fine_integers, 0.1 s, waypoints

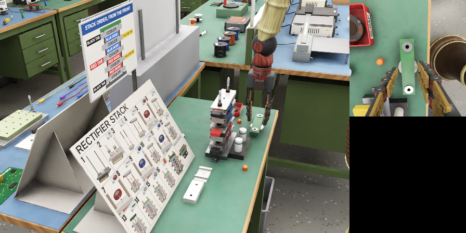R 394 -332 50, 0 0 -100, -94 33 0, 46. Camera 665 861 703, 3 -88 -48, -100 -2 -2
39431,-33243,4999,18099,-25632,-30,4627

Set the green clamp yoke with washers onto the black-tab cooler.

39495,-33283,3293,18245,-25540,27,626
